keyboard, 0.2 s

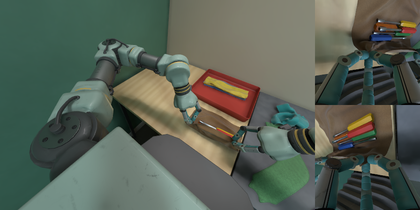R 302 403 141, -35 89 28, 1 30 -95, 5, tips 0 -17 144, 9 3 146, -5 -2 146. L 147 412 254, 34 89 -29, 94 -30 16, 1, tips 0 12 145, 7 -1 147, -7 -1 147. Base. Camera 482, 0 77 64, 100 0 0

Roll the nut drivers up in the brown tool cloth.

R> d3 r1 w4 k2 e7 j3 z2 L> d3 r1 w3 k3 q6 j2 z3
